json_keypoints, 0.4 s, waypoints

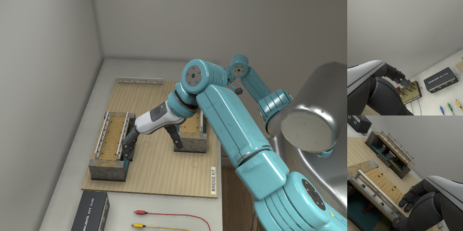R 221 -530 970, 11 -2 -99, 97 -21 11, 23, tips 15 28 124, 21 65 125, 4 66 126. L 469 -63 1292, 0 0 -100, -100 0 0, 96, tips 15 12 123, 21 -106 124, 4 -106 125. Base. Camera 526 483 1909, -13 -71 -69, -98 19 0
{"right": {"points": [207.6, -526.8, 1089.0, 200.4, -525.2, 967.4, 241.8, -534.2, 972.3], "thumb": [15.0, 28.0, 124.5], "index": [21.4, 65.4, 125.3], "middle": [4.0, 65.9, 125.8]}, "left": {"points": [468.7, -62.5, 1411.6, 410.6, -62.6, 1291.7, 526.6, -62.5, 1291.6], "thumb": [15.2, 12.0, 123.1], "index": [21.2, -105.7, 124.2], "middle": [4.1, -106.2, 125.3]}, "base": [0.0, 0.0, 0.000]}

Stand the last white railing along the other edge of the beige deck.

{"right": {"points": [207.8, -526.7, 1114.7, 200.1, -524.9, 993.0, 242.5, -534.2, 998.0], "thumb": [15.1, 27.3, 124.5], "index": [21.4, 65.9, 125.3], "middle": [4.0, 66.4, 125.8]}, "left": {"points": [468.6, -62.4, 1411.8, 410.5, -62.5, 1291.9, 526.5, -62.4, 1291.8]}, "base": [-0.1, 0.0, 0.000]}
